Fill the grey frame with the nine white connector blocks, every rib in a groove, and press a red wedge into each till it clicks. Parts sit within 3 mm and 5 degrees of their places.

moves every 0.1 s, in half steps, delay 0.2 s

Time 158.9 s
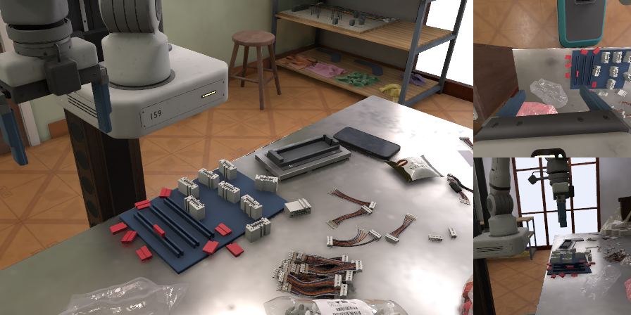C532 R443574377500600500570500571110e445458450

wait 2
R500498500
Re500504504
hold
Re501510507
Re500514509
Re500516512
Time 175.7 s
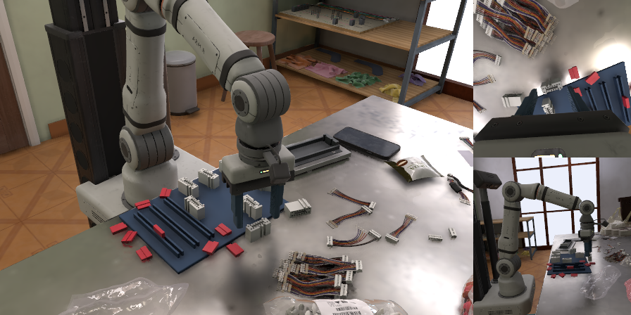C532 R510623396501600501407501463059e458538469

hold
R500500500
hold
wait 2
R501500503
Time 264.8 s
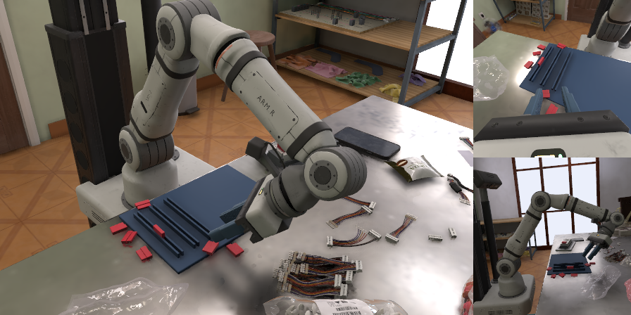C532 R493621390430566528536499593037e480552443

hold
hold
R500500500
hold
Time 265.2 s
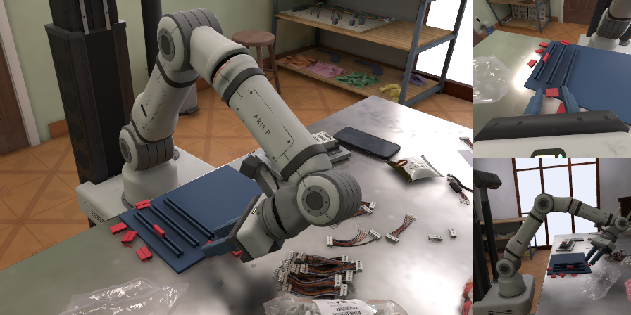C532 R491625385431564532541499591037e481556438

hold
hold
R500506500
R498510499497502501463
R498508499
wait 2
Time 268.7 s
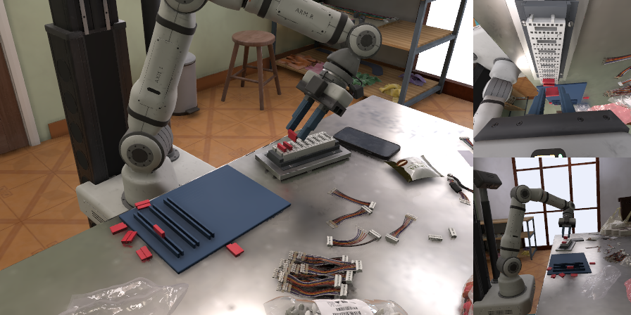C532 R533611455444578470553505415027e477541483

R503520504
R497512501
hold
hold
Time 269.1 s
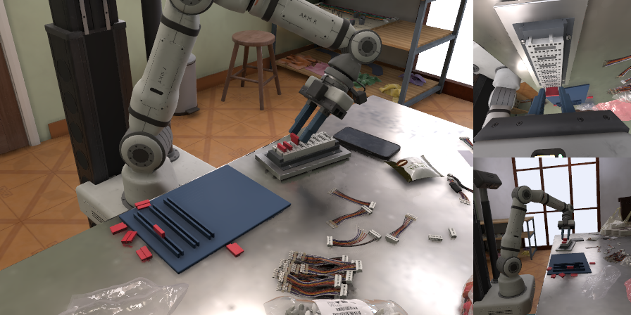C532 R535615457444577469549500413027e479542484

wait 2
R501504498498500499500
R501510498
R500514500
R500512500500500500510
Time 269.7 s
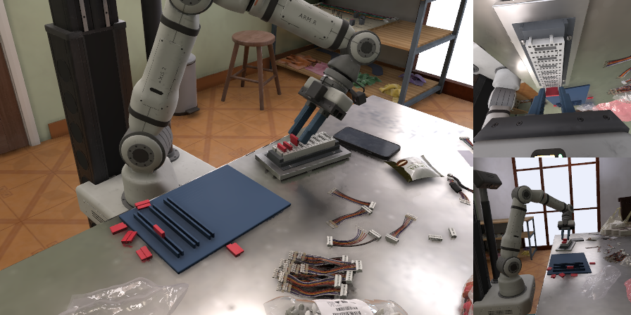C532 R535615457444577469549500413027e479541484

R500506500500500500507
hold
hold
hold
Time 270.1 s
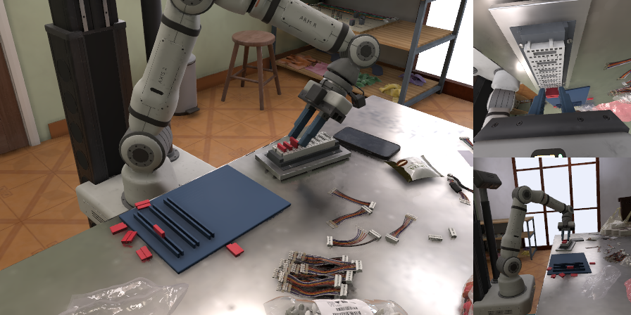C532 R535617457444577468549499413029e480542484

R500490500
R500480500
R498478495
R499482486
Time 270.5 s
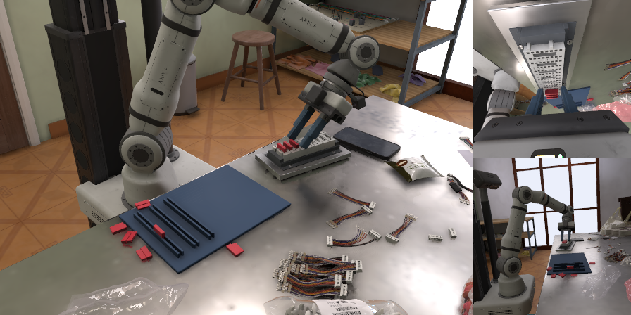C532 R535617457444577468549500413034e480542484

R500490475
R499502469
R498512478
R499518493
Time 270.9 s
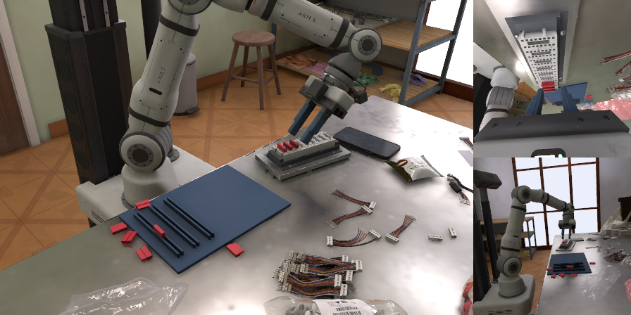C532 R534614454444577469549500413034e479541483

R500518500
R500520500
R500518500
hold
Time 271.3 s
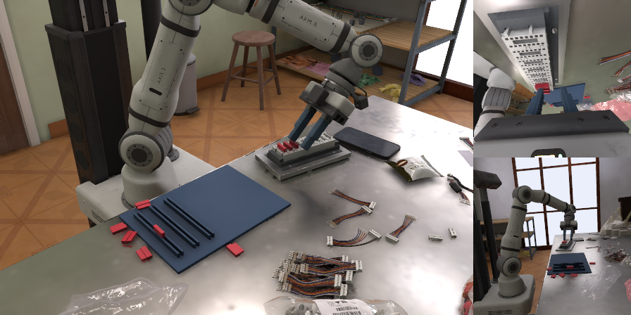C532 R534616452444577468549500413034e480542482

hold
R500510500
R500502500499500497504
R498494499
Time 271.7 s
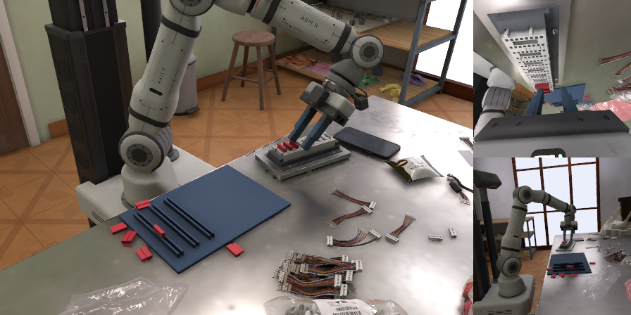C532 R534616452444576469549500413034e480542482

R494486494
R480482482499498493500
R463482463500496491500
R440486444499494490500
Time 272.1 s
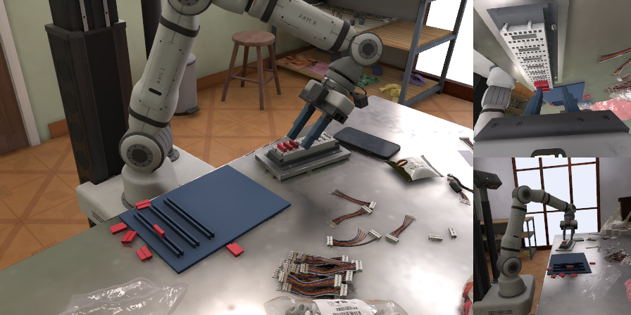C532 R534614451445577468549499413038e479542482

R425492426499494493500
R413496417498494495500
R411502414498494495500
R409504413496496495500
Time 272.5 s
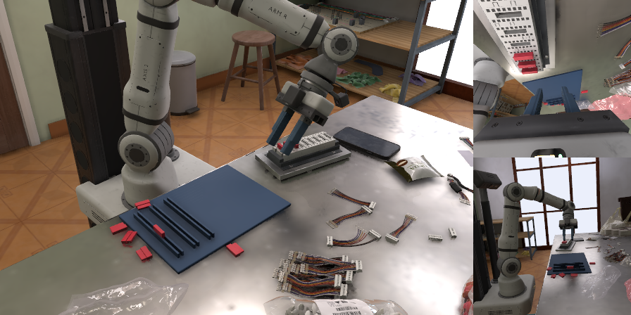C532 R520612438451580466552496415038e465538482

R410506411
R412508412496498500500
R410510411
R409512413496498503500
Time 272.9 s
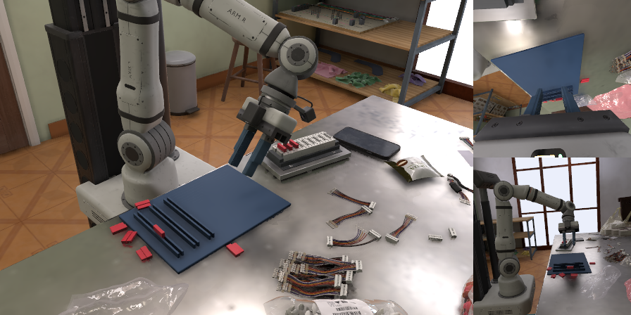C532 R500613419454581464554493416038e451536484

R410516411497500505500
R410518411499500506500
R411520414501498507500
R420524421502498508500
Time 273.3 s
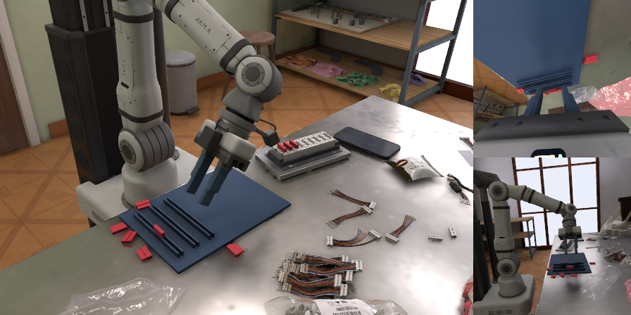C532 R481616401453580462554493416038e447536485

R434526433502498508500
R456530455503498506500
R475530475504498505500
R491530488
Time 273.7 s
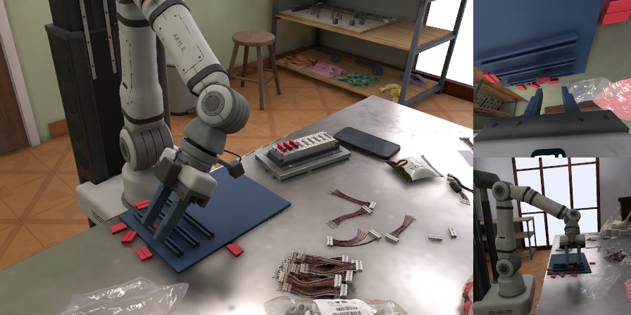C532 R464621386449578464556497417038e450536480

R497526496501500503500
R500514500
hold
hold
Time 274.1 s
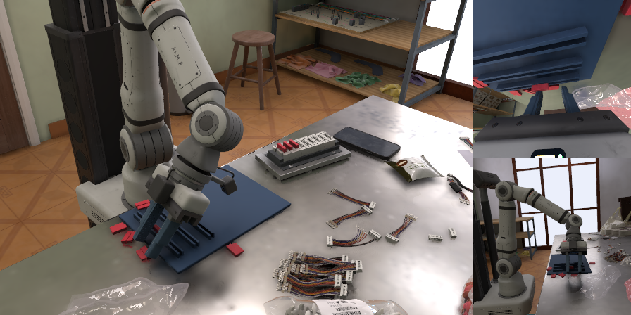C532 R462627384448578465556500417038e452537475

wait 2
R500490500
R500478500
R500460500
R500446500
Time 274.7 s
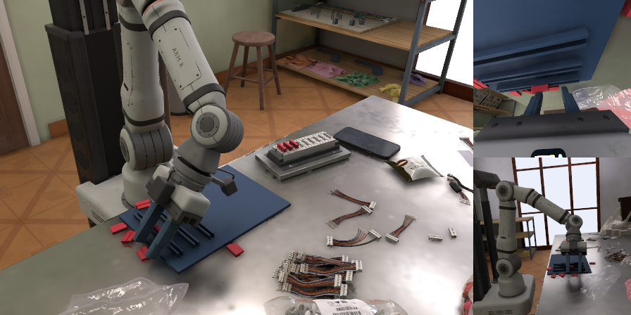C532 R462627383448578465556500417038e452537475

R500436500
R500438500
R500454500
R500472500
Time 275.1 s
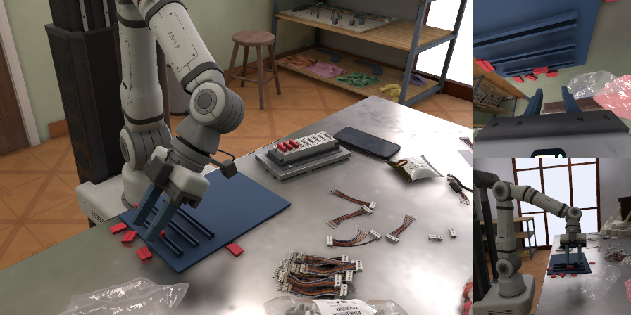C532 R462616384448578465556500417038e450536479

R501486498
hold
hold
hold
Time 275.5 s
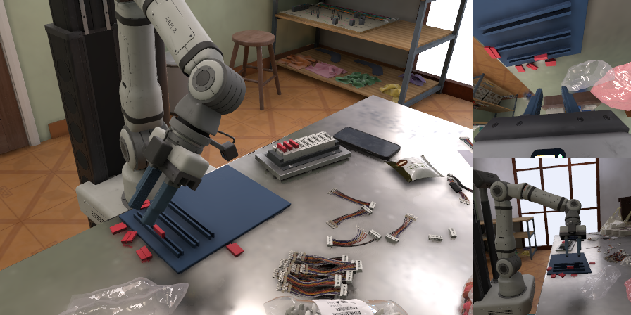C532 R462609384448578465556500417038e449536481

hold
R500500500497500498500
R500502500493500496500
R500524500
R501552498
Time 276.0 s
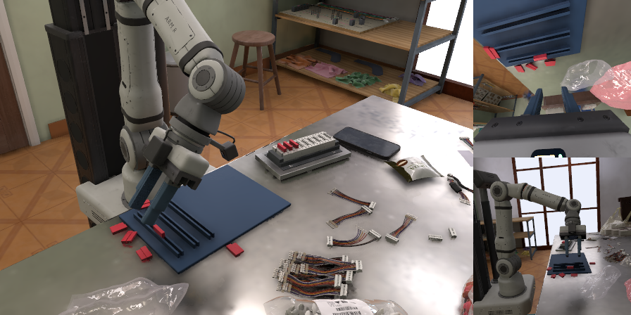C532 R463609383449578463556498417038e449536482

R501572498502500501500
R500572500503502504500
R500554500503500502500
R502532501503500502500
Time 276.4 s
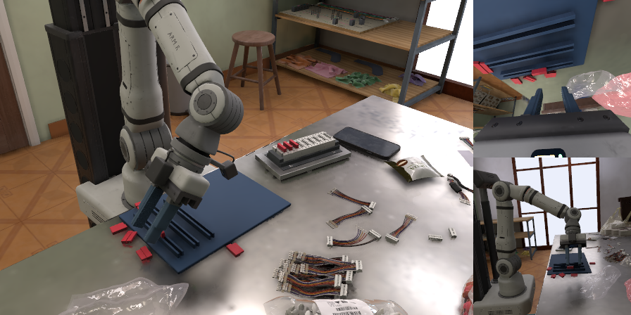C532 R462620383448577463556498417038e450536479

R499512502
hold
R500500500
hold
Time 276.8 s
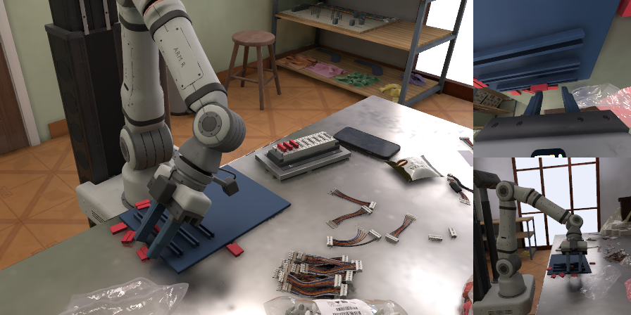C532 R463627383447577464556500417038e453537475

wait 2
R500484500
R500466500
R500440500
R498424499
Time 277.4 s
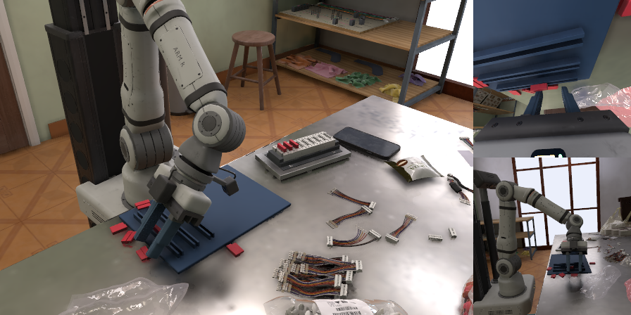C532 R463626383447577465556500417038e452537475

R498432499
R500454500
R500478500
hold
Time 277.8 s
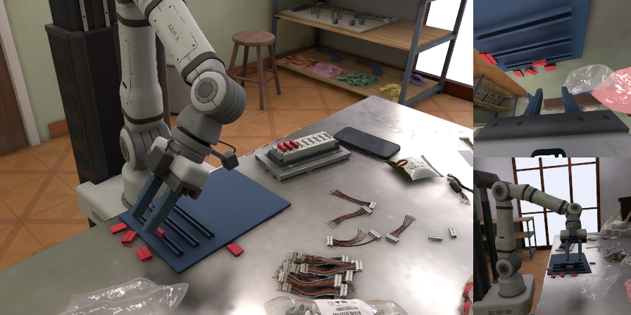C532 R463612383447577464556500417038e449536480

hold
hold
hold
R500498500497500498500
R500502500495500497500
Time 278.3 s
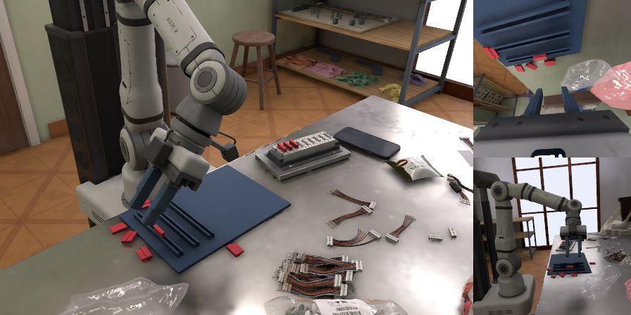C532 R463609383447577465556500417038e449536481

R500526500495500497500
R500554500
R498570499502500501500
R498570499505500503500
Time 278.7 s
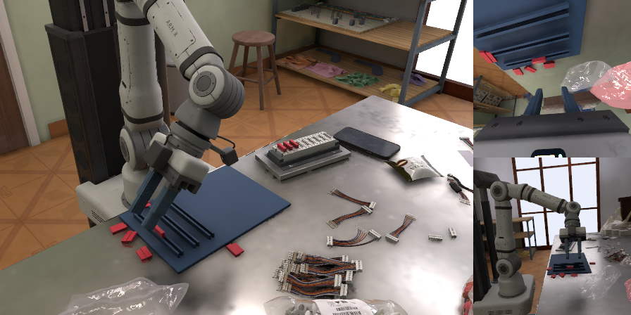C532 R463613383448577462556496417038e449536481

R500554500
R500534500502500501500
R500514500
hold
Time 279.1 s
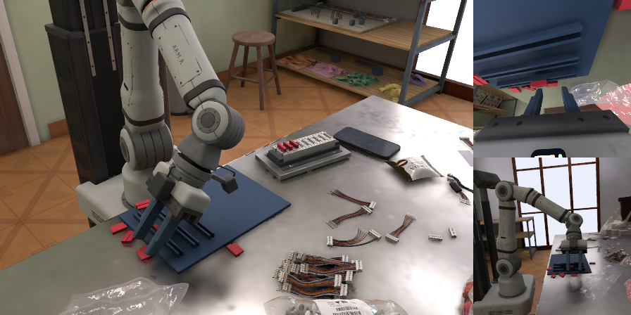C532 R462626383447577464555499417038e452536475

hold
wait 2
R500484500
R500466500
R500438500
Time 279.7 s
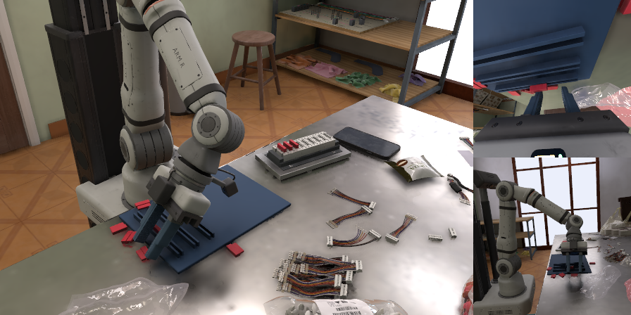C532 R462627383447577464556499417038e453537475

R500422500
R500432500
R498454499
R498478499
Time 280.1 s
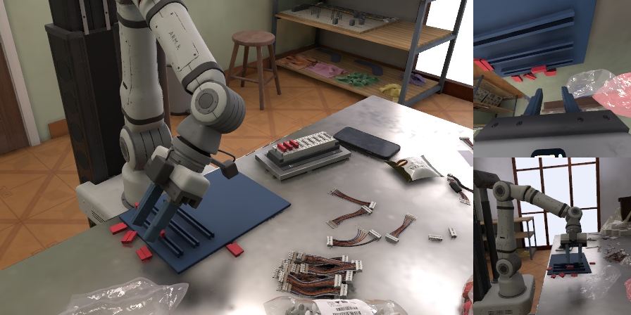C532 R462615383447577464556499417038e450536479

R500492500
hold
hold
hold
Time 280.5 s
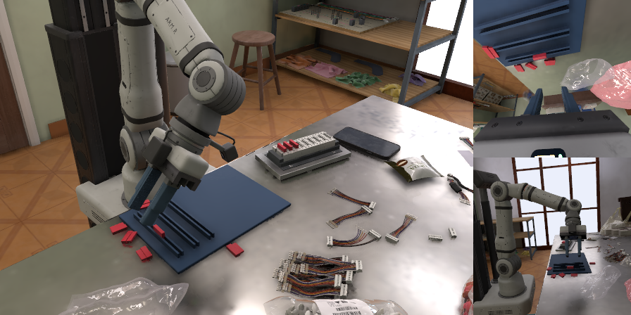C532 R462609383447577464556499417038e449536481

R500498500498500499500
R500502500495500497500
R500526500
R502552501
R503568499502500501500
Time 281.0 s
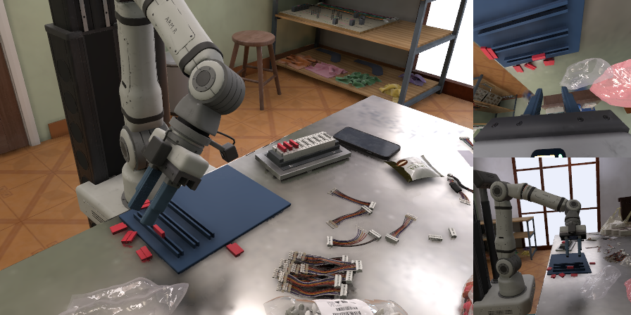C532 R462610383448577462556497417038e449536482

R502570501503500502500
R500554500503500502500
R500532500503500502500
R499512502
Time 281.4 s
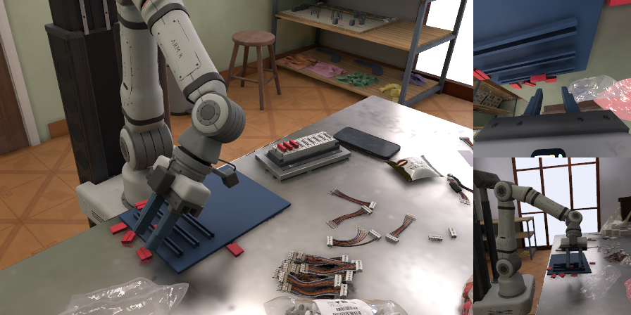C532 R463624383447577464555499417038e451536477

R500504500
R500500500
hold
hold
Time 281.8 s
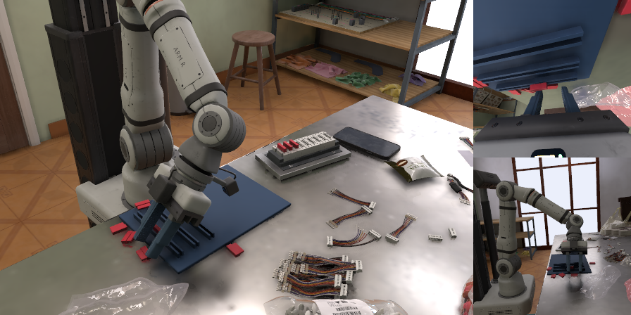C532 R463626383447577465555500417038e453537474

R497502498500498500500
R493506496
R493510496499498502500
R497512498499498502462
hold
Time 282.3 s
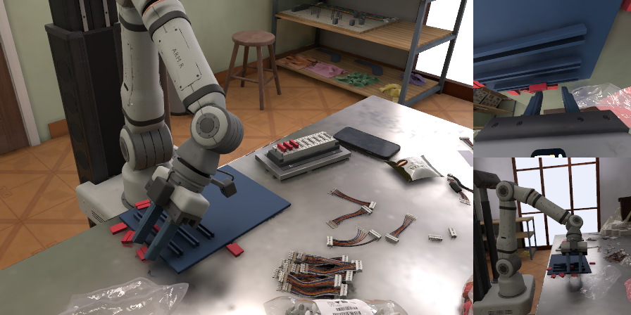C532 R462627382447577464556500417038e453537474

hold
hold
R500498500
R500486500
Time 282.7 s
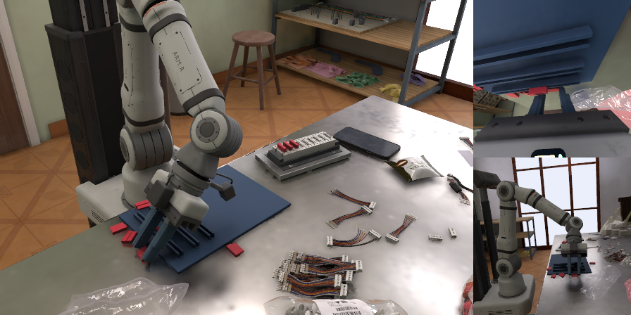C532 R461629382447576463557500418027e453537474

R500474500
R504466505497498498500
R513462510495494497500
R536464522493482496500
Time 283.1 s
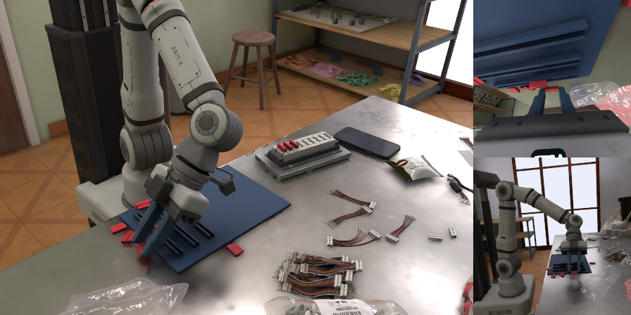C532 R462625382447576463557500418027e452537475

R562474537493470496500
R587488553495456497500
R603502562499446497500
R606516564502446501500
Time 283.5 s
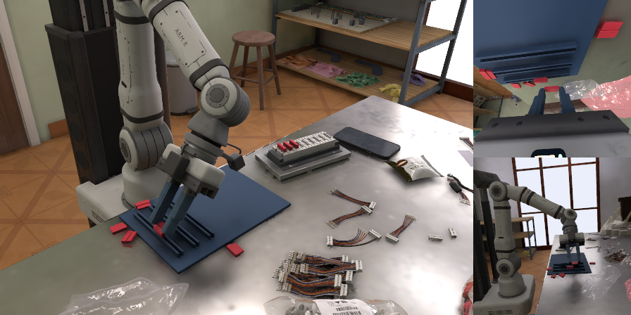C532 R471618388456575451570494428027e448536484

R599524560505450503500
R578530546506460506500
R551532531506474506500
R528528516505486503500
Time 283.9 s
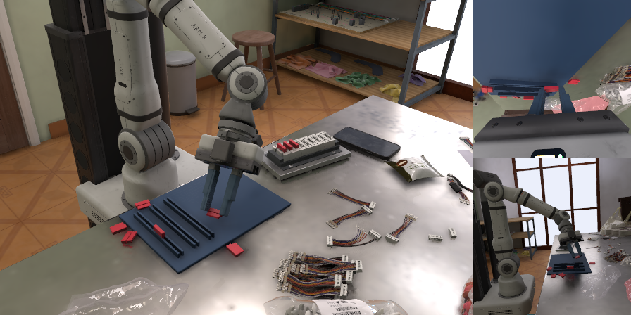C532 R491621399474575440590496456027e443536489

R510520508
R501510503
R500504500
hold
